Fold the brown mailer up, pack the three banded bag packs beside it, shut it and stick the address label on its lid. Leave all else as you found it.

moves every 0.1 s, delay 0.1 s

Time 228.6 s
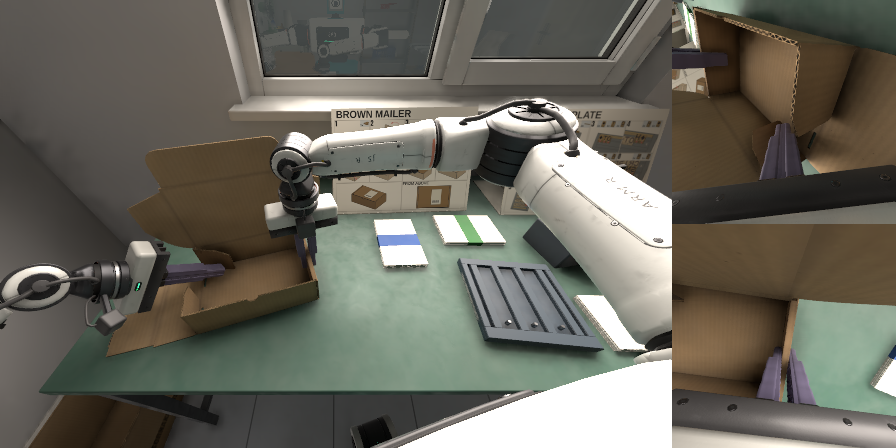C543 R488609331500600500596500530009e561530318 L434612327554564555455577454000e371545224 E484544

L462493466497500495500
L457492472495499491500
L455492474493498488500
L456494473493498486500
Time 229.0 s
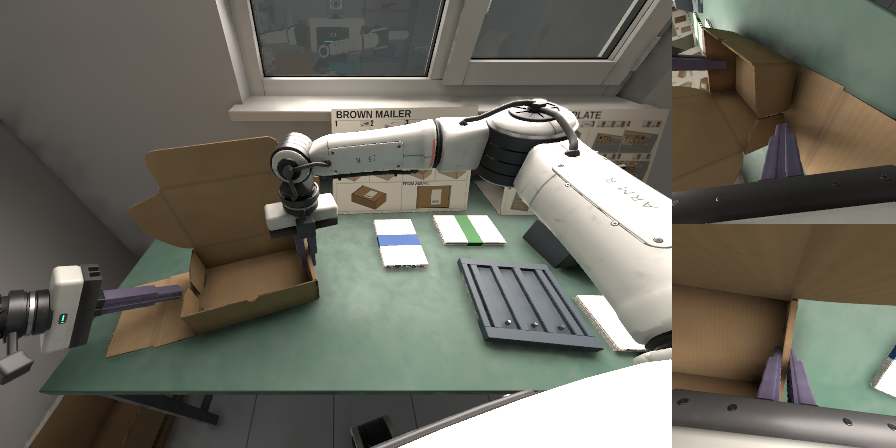C543 R488609331500600500595500530009e561530319 L417609312557562553461578450000e369542206 E484544

L457496472494498486500
L457498471494498487500
L460499473494498488500
L468500478495498490500
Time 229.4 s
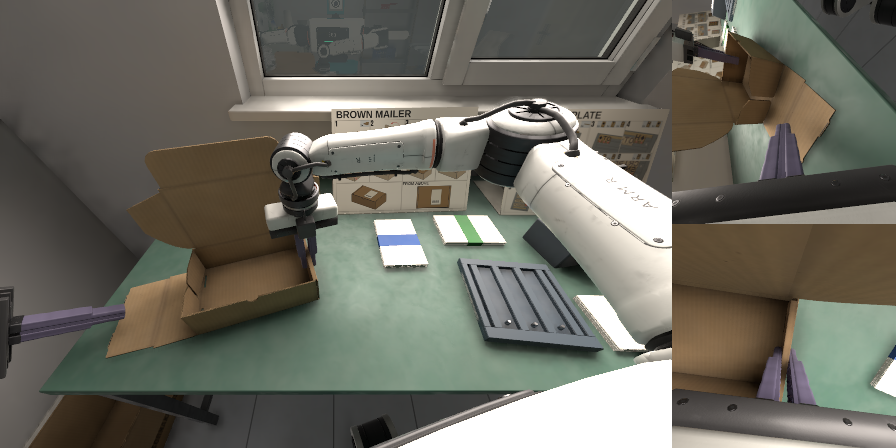C543 R488609331500600500595500530009e561530319 L398607300568554549480578441000e370541199 E484544

L479500485496499494500
L491501493
L498501498499500499500
hold
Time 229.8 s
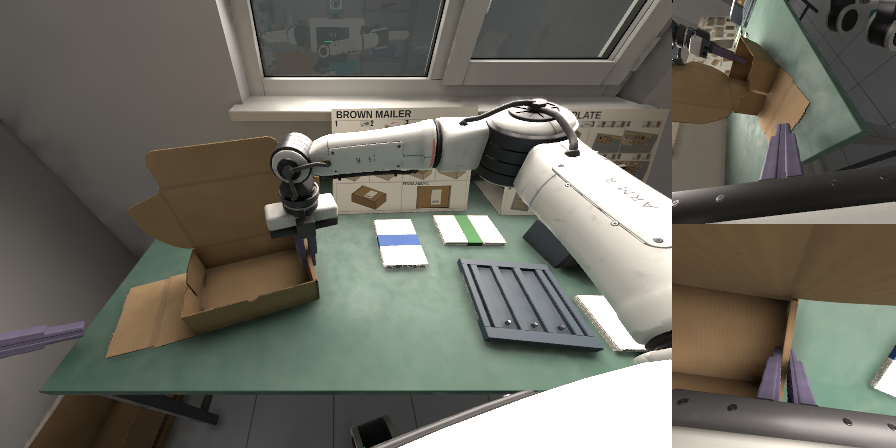C543 R488609331500600500595500530009e561530319 L387606293572550548489577437000e370542199 E484544

hold
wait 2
R500501500 L500501501
hold
hold
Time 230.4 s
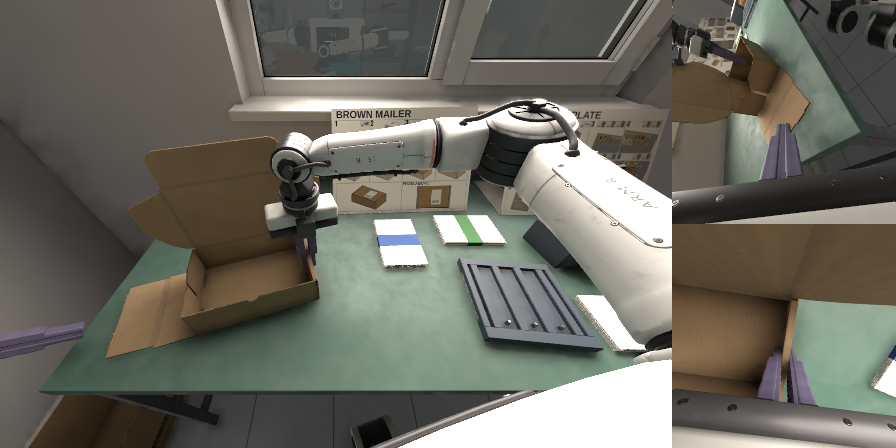C543 R488609331500600500595500530009e561530319 L387607293572550548489577437000e370542200 E484544

R501502500499500505500 L500506500
R503502501497500509500 L500510500
R503503501497500511500 L500511500
R503503501497500510500 L502511501
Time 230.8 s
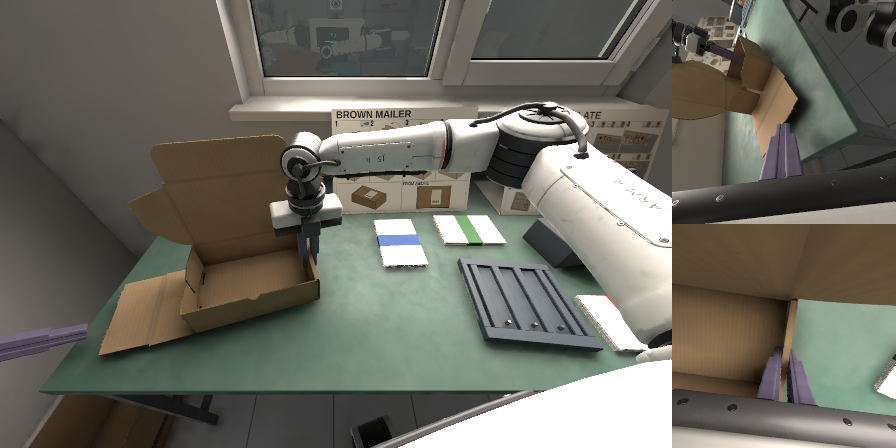C543 R488609331493600498595507530009e566532319 L387609293572550548489577437000e370543200 E484544

R502503500498500506500 L513508504
R501503500 L525504508
L530502510
L528500509
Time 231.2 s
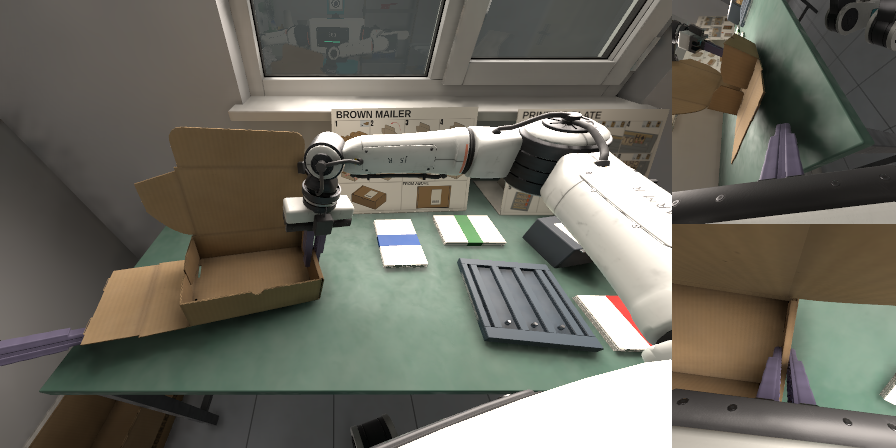C543 R489609331484598495594517530009e573534318 L393613294572550548489577437000e370544201 E484544

R499503500502500496500 L518492506500501501500
R498503499503500491500 L509483502501501501500
R497503499504500489500 L508477501503502501500
R498503499503500490500 L511477500503504502540
